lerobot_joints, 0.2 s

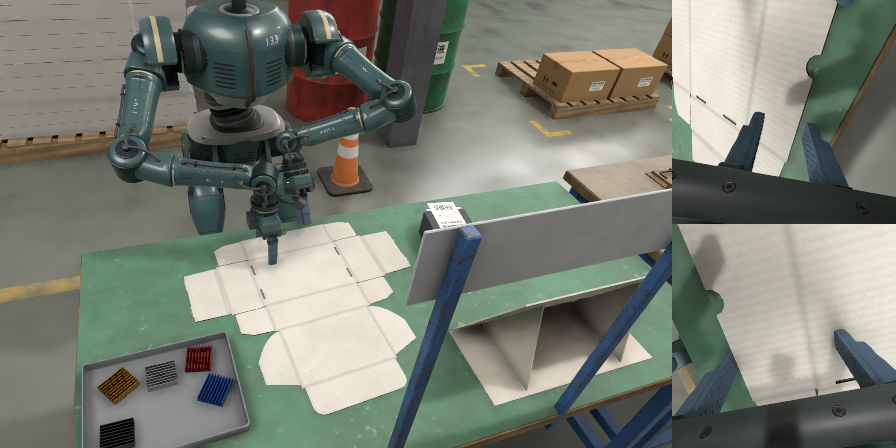R joints 65 20 -84 92 65 -87 -21, 439 -42 793, 2 0 -100, 100 3 3, 98. L joints 84 22 -122 125 32 -83 31, 385 76 812, 59 3 -81, -81 -3 -59, 40. Torso joints 373. Base. Camera 1344 -278 1679, -69 32 -65, 36 93 9
{"right_j1.pos": 64.6, "right_j2.pos": 20.5, "right_j3.pos": -84.2, "right_j4.pos": 91.8, "right_j5.pos": 65.0, "right_j6.pos": -86.7, "right_j7.pos": -21.0, "right_grip.pos": 89, "left_j1.pos": 84.3, "left_j2.pos": 22.2, "left_j3.pos": -121.9, "left_j4.pos": 125.2, "left_j5.pos": 31.6, "left_j6.pos": -83.5, "left_j7.pos": 31.4, "left_grip.pos": 36, "t1.pos": 372.9, "forward.pos": 0.0, "left.pos": 0.0, "turn_left.pos": 0.0}

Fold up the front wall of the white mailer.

{"right_j1.pos": 64.2, "right_j2.pos": 19.5, "right_j3.pos": -84.5, "right_j4.pos": 88.7, "right_j5.pos": 66.3, "right_j6.pos": -86.6, "right_j7.pos": -23.4, "right_grip.pos": 85, "left_j1.pos": 84.3, "left_j2.pos": 22.3, "left_j3.pos": -121.9, "left_j4.pos": 125.0, "left_j5.pos": 31.7, "left_j6.pos": -83.2, "left_j7.pos": 31.2, "left_grip.pos": 36, "t1.pos": 372.2, "forward.pos": 0.0, "left.pos": 0.0, "turn_left.pos": 0.0}
